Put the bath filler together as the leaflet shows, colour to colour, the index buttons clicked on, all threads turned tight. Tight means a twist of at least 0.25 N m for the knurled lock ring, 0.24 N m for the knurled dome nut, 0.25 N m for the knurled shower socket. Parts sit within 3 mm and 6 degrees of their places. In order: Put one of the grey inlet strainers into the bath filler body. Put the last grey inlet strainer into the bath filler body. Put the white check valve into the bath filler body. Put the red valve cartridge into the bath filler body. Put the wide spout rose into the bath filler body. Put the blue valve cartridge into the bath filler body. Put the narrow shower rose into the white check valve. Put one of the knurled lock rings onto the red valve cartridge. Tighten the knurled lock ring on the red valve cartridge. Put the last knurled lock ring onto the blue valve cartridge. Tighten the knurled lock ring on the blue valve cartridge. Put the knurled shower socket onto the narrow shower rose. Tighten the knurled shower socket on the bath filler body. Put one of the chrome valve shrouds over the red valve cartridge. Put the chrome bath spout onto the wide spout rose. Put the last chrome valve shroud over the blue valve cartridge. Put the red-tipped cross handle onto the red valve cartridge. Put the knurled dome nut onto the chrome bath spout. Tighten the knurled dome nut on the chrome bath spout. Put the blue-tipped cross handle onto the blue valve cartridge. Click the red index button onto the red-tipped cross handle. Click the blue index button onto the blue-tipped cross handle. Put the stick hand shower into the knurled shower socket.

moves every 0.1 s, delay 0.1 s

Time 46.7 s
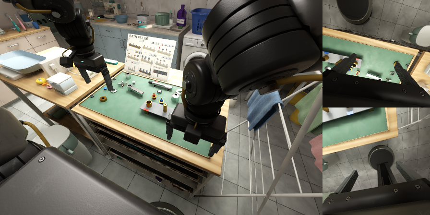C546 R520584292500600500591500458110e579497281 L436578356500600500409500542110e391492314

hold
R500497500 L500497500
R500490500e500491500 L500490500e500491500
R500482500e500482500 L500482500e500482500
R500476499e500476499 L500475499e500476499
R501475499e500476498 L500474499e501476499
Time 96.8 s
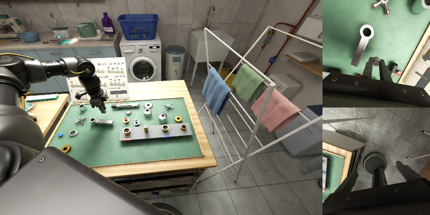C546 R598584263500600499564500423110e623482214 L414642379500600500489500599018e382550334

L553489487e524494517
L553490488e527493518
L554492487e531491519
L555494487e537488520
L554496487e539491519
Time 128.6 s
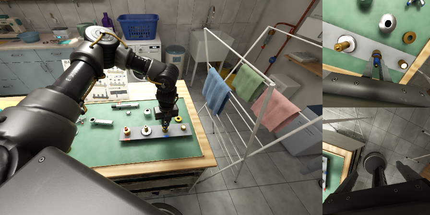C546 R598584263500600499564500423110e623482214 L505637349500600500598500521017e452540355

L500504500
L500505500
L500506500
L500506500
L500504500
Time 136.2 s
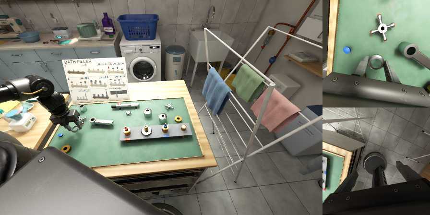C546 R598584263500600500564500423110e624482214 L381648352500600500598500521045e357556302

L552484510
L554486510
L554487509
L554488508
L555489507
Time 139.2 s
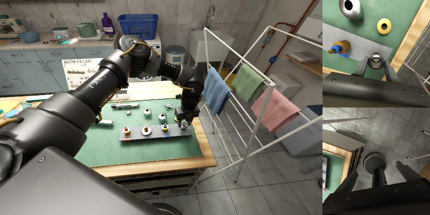C546 R598584263500600499564500423110e623482214 L531641351500600500598500521045e476545349

hold
hold
hold
L500501500
L499503501
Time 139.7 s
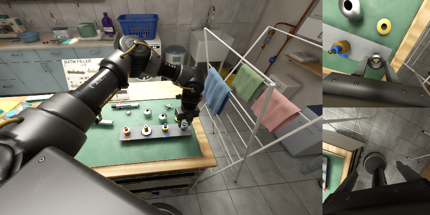C546 R598584263500600499564500423110e623482214 L531641351500600500598500521045e476545349

L499505501
L499504501
L500504500
L500503500
L500503499
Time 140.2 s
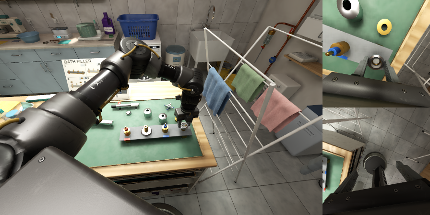C546 R598584263500600499564500423110e623482214 L531643352500600500598500521045e476546349

L500503500
L500504500
L500505500
L500505500
L500505500
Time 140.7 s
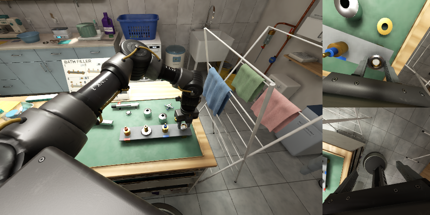C546 R598584263500600499564500423110e623482214 L531646352500600500598500521045e477548349

L500506500
L500506500
L500506500
L500506500
L499505500
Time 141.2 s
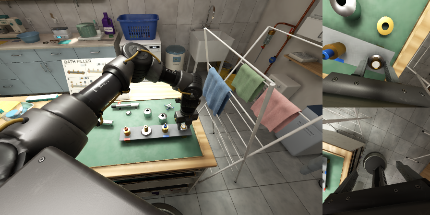C546 R598584263500600499564500423110e623482214 L531649352500600500598500521045e477550349

L499503500
hold
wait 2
L500501500500500500510
L500498500
L500487500
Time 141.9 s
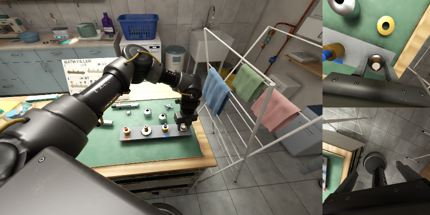C546 R598584263500600499564500423110e623482214 L531650352500600500598500521045e477551349

L499474500501500500514
L496469501
L491471503e489477502
L481474507499497500500e481478504
L472476510499495500500
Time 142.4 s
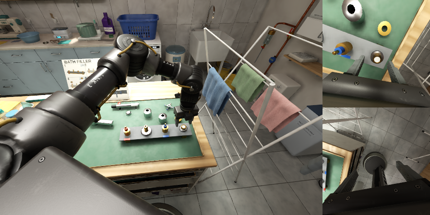C546 R598584263500600499564500423110e623482214 L529638353500600501598500521066e474543350

L465481513500493500500
L460487514500491501500
L455492515499489501500
L450496517500488500500
L447499517500488500500
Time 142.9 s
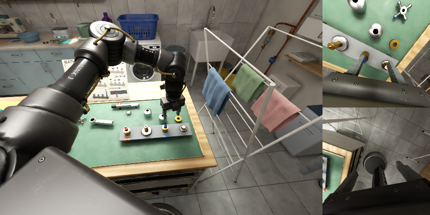C546 R598584263500600499564500423110e623482214 L511630359500600500594500535066e455536354

L446502515500487500500e451499500
L446504513500487500500
L445505511500486500500
L444506509500486500500
L444507506500486501500
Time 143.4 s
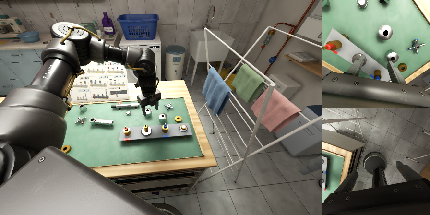C546 R598584263500600499564500423110e623482214 L482631367500600500582499557066e427537354

L444507503500486501500
L445507500500486500500e454505484
L445507496500486500500
L445508493500486500500
L445509489500486500500
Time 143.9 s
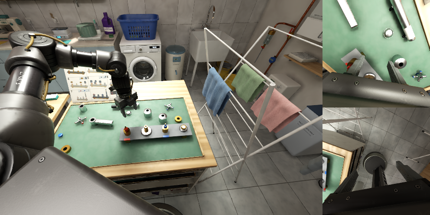C546 R598584263500600499564500423110e623482214 L452634368500600500565500576066e401541346

L446509485500485500500
L448508482500486501500
L449508479500486501500
L451509476500486500500
L451509473500486500500
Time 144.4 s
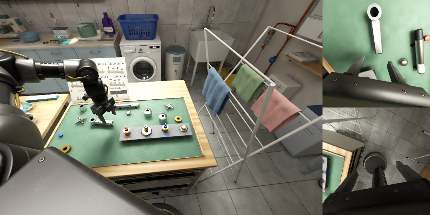C546 R598584263500600499564500423110e624482214 L424639361500600501543500590066e377547330

L452509472500487500500
L454509470500487500500
L455510467499487500500
L456510467499487500500
L457510466500487501500e479505451
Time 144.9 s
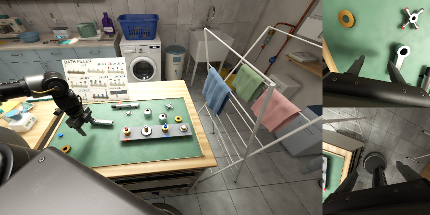C546 R598584263500600499564500423110e624482214 L399644345501600500519500598066e358555305

L458510466500488501500e482496453
L462510469500491501500e487494459
L467509474500494500500
L477506481500497500500
L484505486
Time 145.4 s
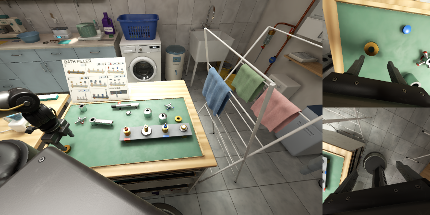C546 R598584263500600500564500423110e623482214 L378649329500600500501500600066e350555282

L493503493
L498502498
hold
hold
hold
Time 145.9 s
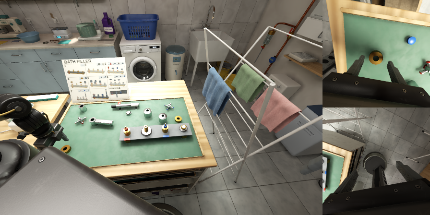C546 R598584263500600499564500423110e623482214 L373651325500600500500500600066e349555277

L500506500
L500513499
L500516499
L500514500
L500511500
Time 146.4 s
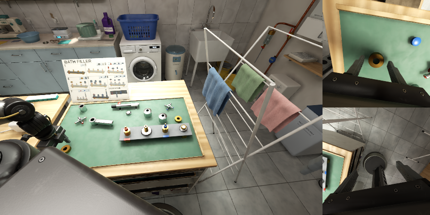C546 R598584263500600499564500423110e623482214 L373656325500600500500500600066e349555279

L500507499
L500503500
hold
L500500500
L500500499500500500460
L500500499500500500460
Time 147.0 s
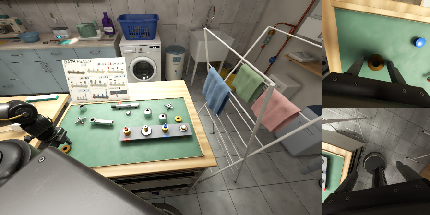C546 R598584263500600499564500423110e623482214 L373659325500600500500500600066e349556280

L500500500500500500460
L500500500500500500460
L500500500500500500490
L500500500500500500490
L500500500500500500490
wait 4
L502489501500499500500
L505479503e499501494
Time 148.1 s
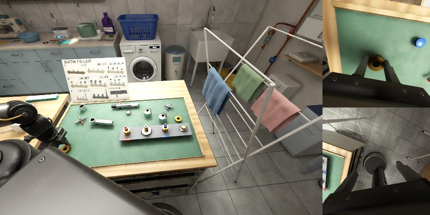C546 R598584263500600499564500423110e623482214 L373659325500600500500500600043e349556280

L511477506500496500500
L519479511500493500500
L527481516500488500500e505494525
L535482520500484500500
L539483520500482500500
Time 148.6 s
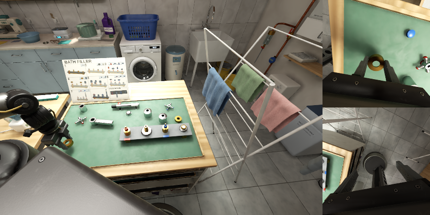C546 R598584263500600500564500423110e624482214 L381648330500600500489500599043e350555284

L540483519500482500500
L541483518500481500500
L541484517500481499500
L542485515500481499500
L542486512499481500500
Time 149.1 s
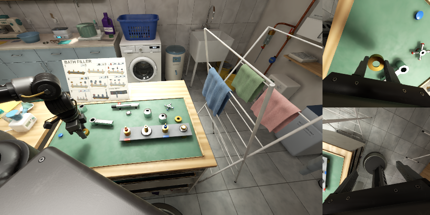C546 R598584263500600499564500423110e623482214 L402639339500600501456499590043e357554304

L543486510500480500500
L544487508500481500500
Re500501500 L545487506500481500500e530488538
L545488504500481499500e534479536
Re500501499 L545490503500480499500e536474534
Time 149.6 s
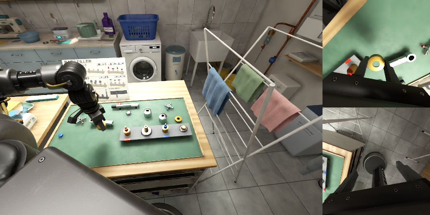C546 R598584263500600499564499423110e624482214 L425632344500600500428499570043e371551324

L544494501500481500500e540474533
L540498500500483500500e538481528
L536501499500487499500
L528505498499491499500
L519506499
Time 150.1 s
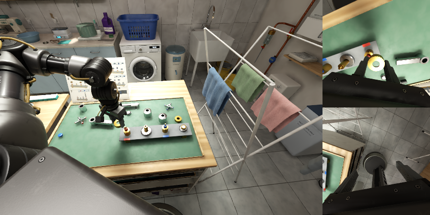C546 R598584263500600500564500423110e623482214 L447630345499600501410499544043e391540340

L510504500500498500500
hold
hold
hold
hold
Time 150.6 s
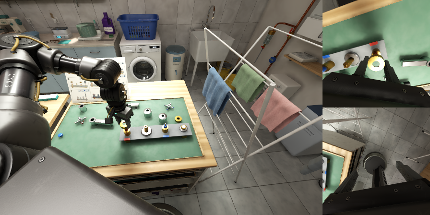C546 R598584263500600499564500423110e623482214 L453631344500600500408500540043e397541344

hold
hold
L500502500
L500504499
L500506499
L500506500
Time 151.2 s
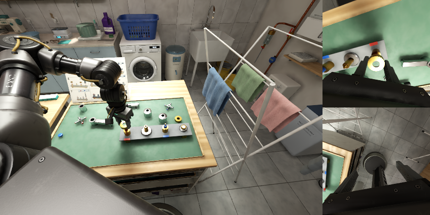C546 R598584263500600499564500423110e623482214 L453632344500600500408500540043e397541344

L500505500
L500504500
L500504500
L500505500
L500505500
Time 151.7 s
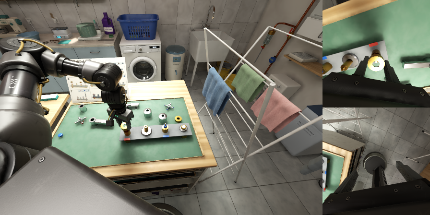C546 R598584263500600499564500423110e623482214 L453635344500600500408500540043e397543344

L499505500
L500505500
L500506500
L500506499
L500505499
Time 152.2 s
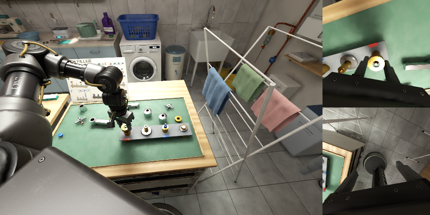C546 R598584263500600499564500423110e623482214 L453638345500600500408500540043e398545345

L500505500
L500505500
L500506500
L500506500
L500505500
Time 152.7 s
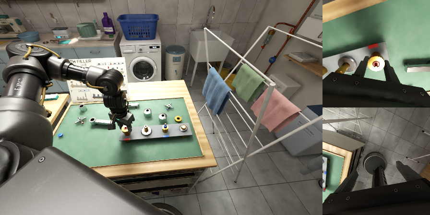C546 R598584263500600499564500423110e623482214 L453642344500600500408500540043e398547345

L500505500
L500504500
hold
L499501500
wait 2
L499501500500523500500e500498500
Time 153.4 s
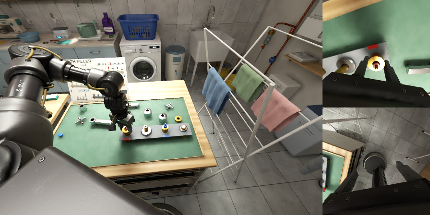C546 R598584263500600500564500423110e623482214 L453643345500600500408500540043e398548345

L499500500500545500500
L499500500500555500500
L499500500500556500500e500498500
L499500500500556500500
L499500500500555500500
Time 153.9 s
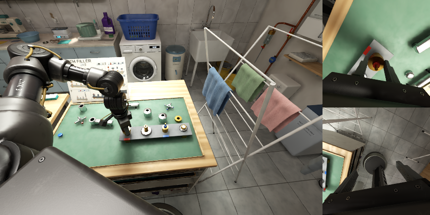C546 R598583263500600499564500423110e623482214 L453643344500600500458500591043e398547345

L500500500500555500500e502497501
L500500500500555500500
L500500500500556500500
L500500500500556500500
L500500500500556500500e501498500
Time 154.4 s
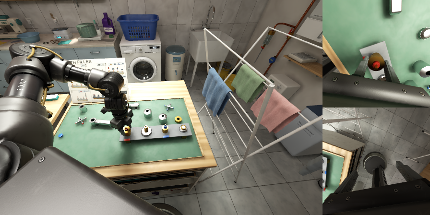C546 R598585263500600499564500423110e624483215 L453644345500600500555500584043e399548345

L500500500500555500500
L500500499500555500500
L500500499500555500500e502496501
L500500499500555500500
L499500499500556500500
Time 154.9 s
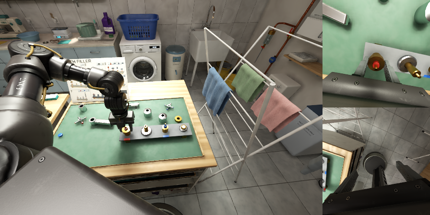C546 R598584263500600499564500423110e623482214 L453644345500600500600500497043e399546345

L499500499500556500500
L499500499500556500500e501498500
L499500499500555500500
L499500499500555500500
L499500499500556500500
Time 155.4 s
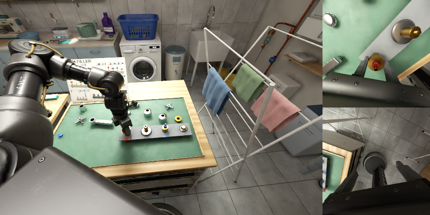C546 R598584263500600499564500423110e623482214 L453643345500600500550500413043e399545346

L499500499500555500500e503496501
L499500499500556500500
L499500499500555500500
L499500499500556500500
L499500500500556500500
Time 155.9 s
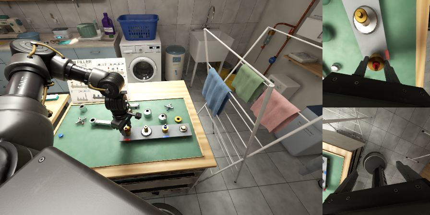C546 R598585263500600499564500423110e624483215 L453644345500600500453500412043e400545346

L499500500500556500500e501497500
L499500500500552500500
L499500500500533500500
hold
hold
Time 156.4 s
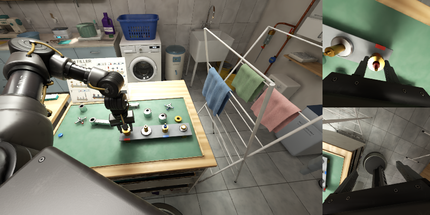C546 R598584263500600500564500423110e623482214 L453644344500600500402500482043e400544346

hold
L499500500500500500510
hold
hold
hold
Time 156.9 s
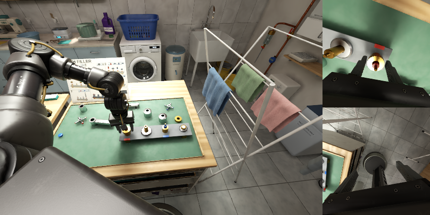C546 R598584263500600499564500423110e623482214 L453644344500600500401500483053e400544346

L501500500500487500500
L501500500500465500500
L500500500500449500500e501500500
L500500500500444500500
L500500501500444500500
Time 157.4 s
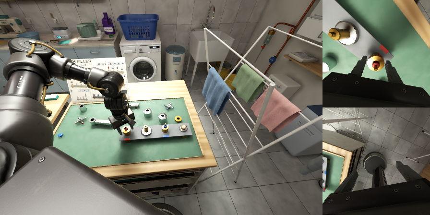C546 R598584263500600499564500423110e623482214 L453644344500600500424500435053e400545346

L500500501500444500500
L500500500500443500500e500500500
L500500500501443500500
L500500500501443500500
L500500499500443500500e500500500
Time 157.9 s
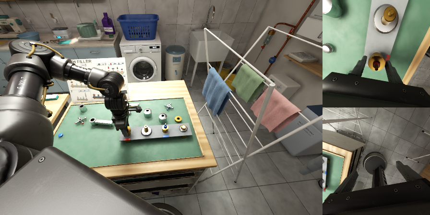C546 R598584263500600499564500423110e623482214 L453644345500600500517500402053e400546346

L500499500500443500500
L500499500500444500500
L500500500500443500500
L500501500500443500500e499501500
L500500500500443500500
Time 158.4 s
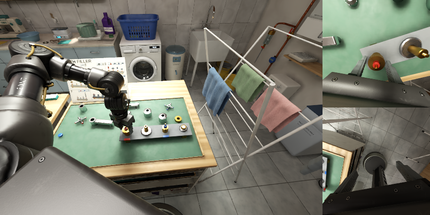C546 R598584263500600499564500423110e623482214 L453644345500600500594500466053e399546346

L500500500500443500500
L500500500500443500500e500500500
L500500500500444500500
L500500500500443500500
L500500499500443500500e501501500
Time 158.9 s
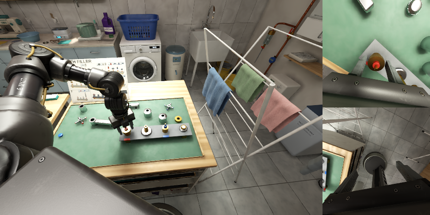C546 R598584263500600499564500423110e623482214 L453644345500600500577500564053e399547346

L500500500500443500500
L500499500500443500500
L500500499500444500500e500501500
L500500500500443500500
L500500500500443500500
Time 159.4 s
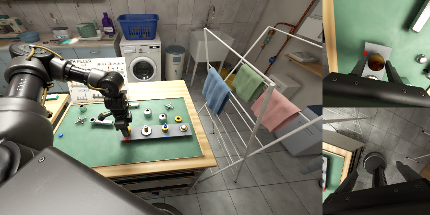C546 R598584263500600499564500423110e623482214 L453644345500600500484500599053e399548345

L500500500500443500500e500500500
L500500500500443500500
L500500500500443500500
L500500500500455500500
L500500500500478500500
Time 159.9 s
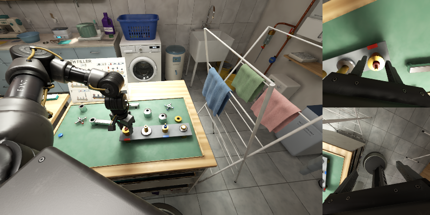C546 R598584263500600499564500423110e623482214 L453644345500600500407500537053e398549345

hold
hold
L500499500500501500460
L500499500500500500460
L500500500500500500460
L500500500500500500460
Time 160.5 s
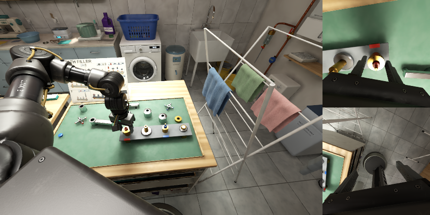C546 R598584263500600499564500423110e623482214 L453644345500600500403500526051e398549345

L499500500500500500490
L499500500500500500490
L500500500500513500490e502495501
L500500500500535500500
L500500500500551500500
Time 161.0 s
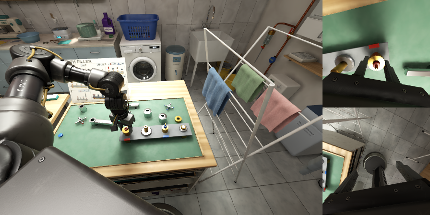C546 R598584263500600499564500423110e623482214 L453644345500600500408500539043e398549345

L499500500500556500500
L499500500500557500500e501497500
L499500500500557500500
L499500500500557500500
L499500500500557500500
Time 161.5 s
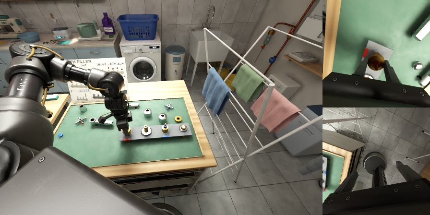C546 R598584263500600499564500423110e623482214 L453644345500600500486500599043e399548346

L499500500500557500500e501499500
L499500500500556500500
L499500500500557500500
L499500500500557500500e501497500
L499500500500557500500
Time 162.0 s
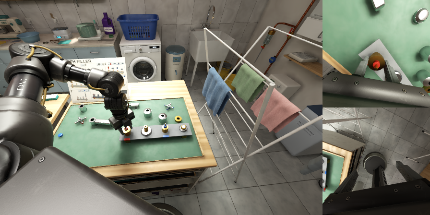C546 R598584263500600500564500423110e623482214 L453644345500600500578500562043e398547345

L499500501500557500500
L499500501500557500500e501498500
L500500501500557500500
L500500501500556500500
L500500501500557500500e502498501
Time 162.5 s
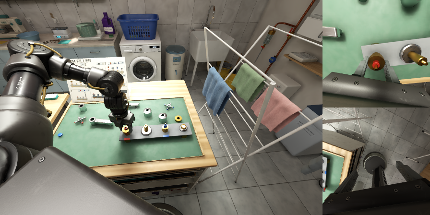C546 R598583263500600499564500423110e623482214 L453643345500600500593500464043e399546346

L500500501500558500500
L500500500500557500500
L500500500501557500500e501499500
L500500500500557500500
L500500500500557500500e503496501
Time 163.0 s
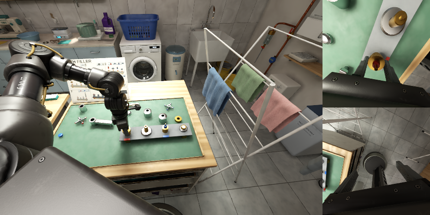C546 R598584263500600499564500423110e623482214 L453644345500600500515500401043e399546346

L500500500500557500500
L500500500500557500500
L500500500500557500500
L500500500500557500500e500499500
L500500500500557500500
